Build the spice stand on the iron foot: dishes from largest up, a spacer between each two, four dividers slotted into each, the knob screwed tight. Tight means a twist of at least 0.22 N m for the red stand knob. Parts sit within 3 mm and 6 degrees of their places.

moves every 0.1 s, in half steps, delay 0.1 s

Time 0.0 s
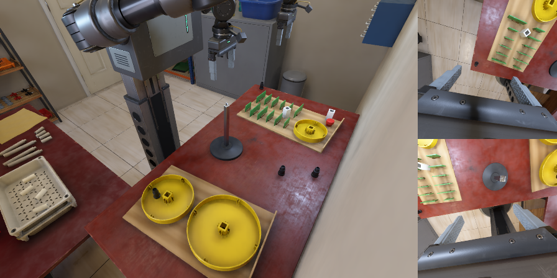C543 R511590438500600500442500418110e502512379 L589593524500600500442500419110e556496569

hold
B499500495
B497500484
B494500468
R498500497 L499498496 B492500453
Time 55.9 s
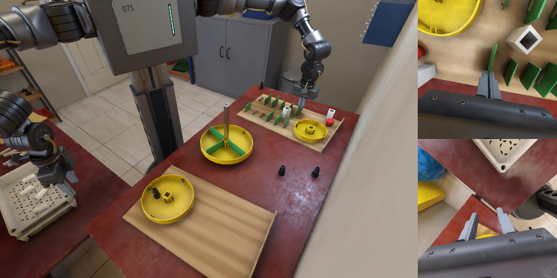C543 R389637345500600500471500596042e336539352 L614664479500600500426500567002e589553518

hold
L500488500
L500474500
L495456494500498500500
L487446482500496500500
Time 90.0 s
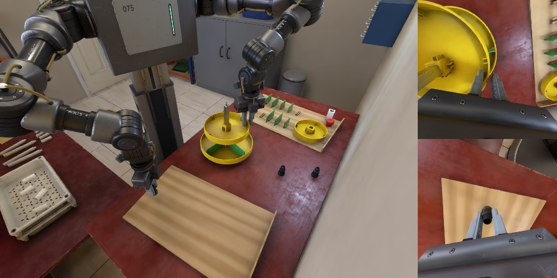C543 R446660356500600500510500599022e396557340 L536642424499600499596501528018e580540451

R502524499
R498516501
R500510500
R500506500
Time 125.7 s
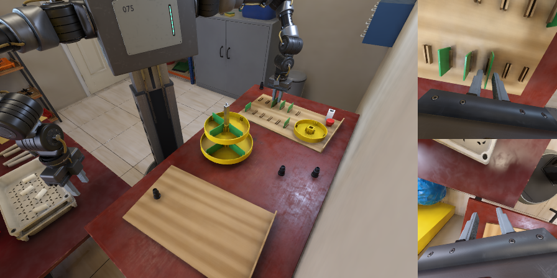C543 R393639347500600500510500599040e339541350 L587664501500600500426500567022e583546539

L502500499500500500478
hold
hold
hold
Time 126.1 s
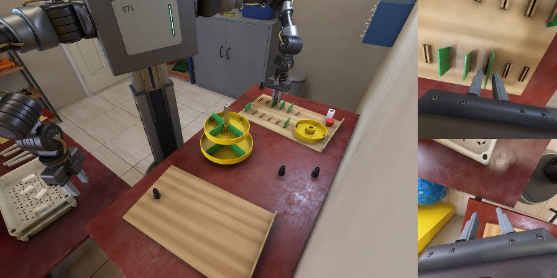C543 R393639347500600500510500599040e339541350 L588664501500600500426500567022e583546539

hold
hold
hold
hold
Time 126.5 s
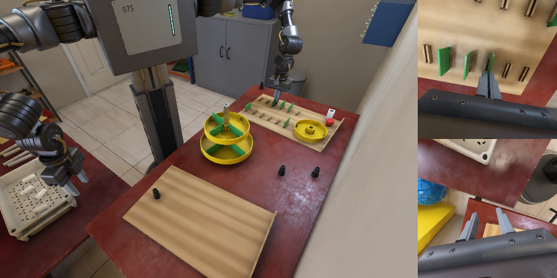C543 R393639347500600500510500599040e339541350 L587664501500600500426500567002e583546539

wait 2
L500488500
L499472498
L493456493
L481446484
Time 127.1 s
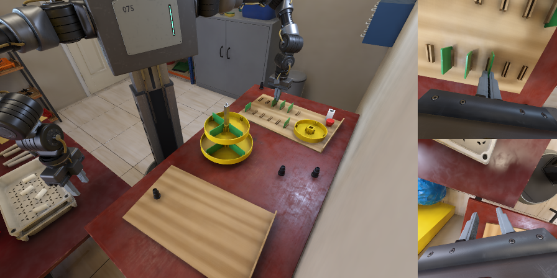C543 R393639347500600500510500599040e339541350 L588661501500600500426500567002e582545541

L462444468500502500500
L446444450500504500500
L438448441501504502500
L434452437501504502500
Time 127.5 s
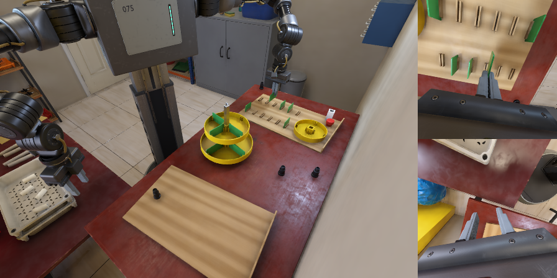C543 R393639347500600500510500599040e339541350 L580649494501600500427501568002e581544544

L431454436501504502500
L430454434501504502500
L433458432500506500500
L436460428500506500500
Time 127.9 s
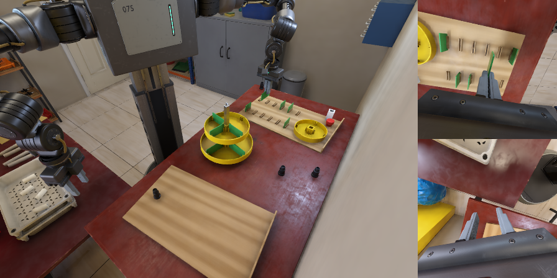C543 R393639347500600500510500599040e339541350 L566639480500600500429500570002e586544531

L438464424501504502500e527482367
L439468423501504502500e518460351
Re499498498 L441468419500506500500e506448345
L441472419e488452348
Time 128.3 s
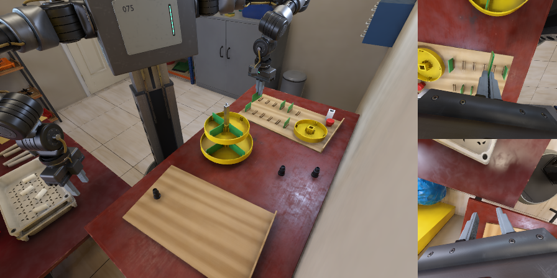C543 R393639347500600500510500599040e340541350 L553631464500600500431500573002e592540503

L440480417501504502500e478462358
L443486418501506502500
L440490417
L438496421498504501500
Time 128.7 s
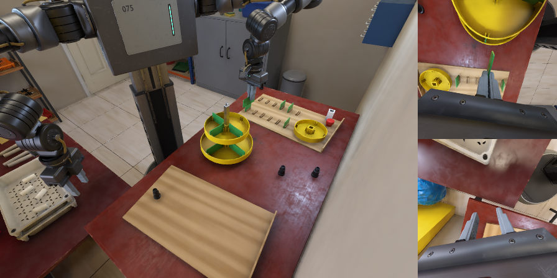C543 R393639347500600500510500599040e339541350 L540626446500600501434500575002e588532471

L445502431498506501500
L454508447
L470512465500502500500
L485514483
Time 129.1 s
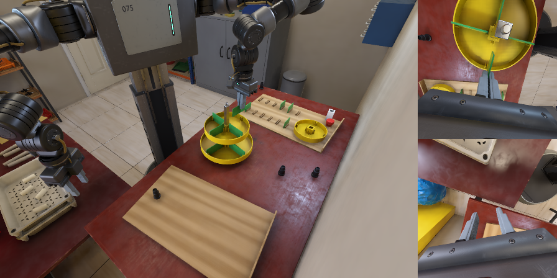C543 R393639347500600500510500599040e339541350 L528626430500600501437499577002e579532450

L495510494
hold
hold
hold
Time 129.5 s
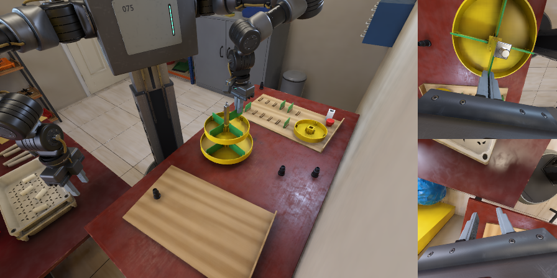C543 R393639347500600500510500599040e339541350 L526628428500600501437499578002e577534447

hold
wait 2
L502500503
hold
hold
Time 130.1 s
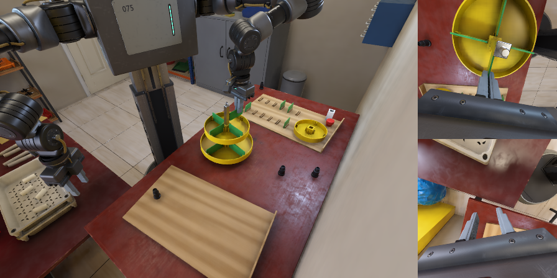C543 R393639347500600500510500599040e339541350 L526628428500600501437499578002e577534447

hold
hold
L498504501
L500508503
L500510503498500501500
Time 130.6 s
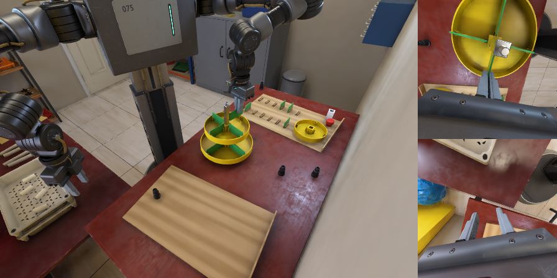C543 R393639347500600500510500599040e339541350 L526629429500600501437499578002e577534447

L500510500
L500510500
L500510500e496498495
L500510500e496498495
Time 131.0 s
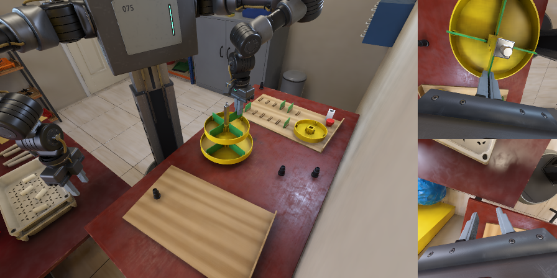C543 R393639347500600500510500599040e339541350 L526631429500600500437500578002e578536447

L500508500e499506498
L501510502
L501512502
L501500502
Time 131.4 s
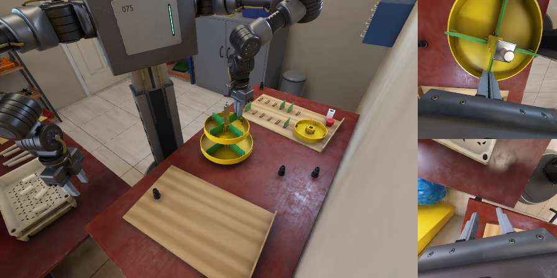C543 R392639347500600500510500599040e339541350 L526633428500600500437500578002e577536447

hold
hold
hold
hold
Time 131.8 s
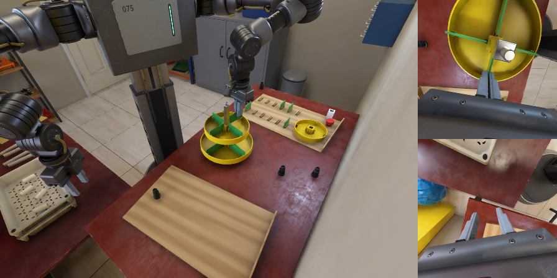C543 R393639347500600500510500599040e339541350 L526632428499600500437500578002e578537447

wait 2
L501502502
L500506500
L500510500
L500512500
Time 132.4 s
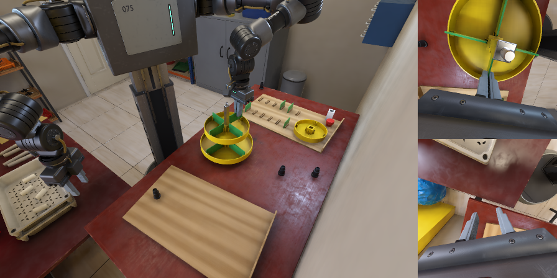C543 R393639347500600500510500599040e339541350 L526633428500600500437500578002e577537447

L501510502
L501510502
L501510502
L501510502500500500514
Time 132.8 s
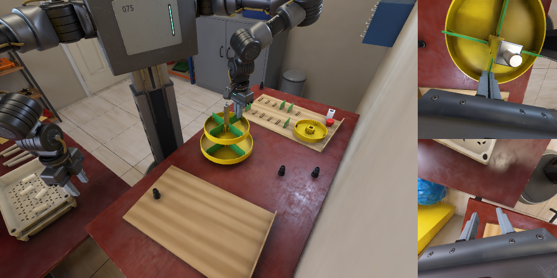C543 R393639347500600500510500599040e339541350 L526635428500600500437500578002e577539447

hold
hold
hold
hold
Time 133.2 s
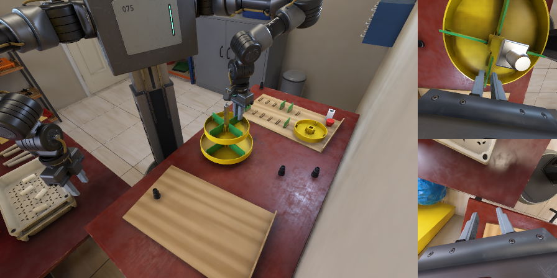C543 R393639347500600500510500599040e339541350 L526637429500600500437500578016e577540447

hold
L499500498
hold
L500494500
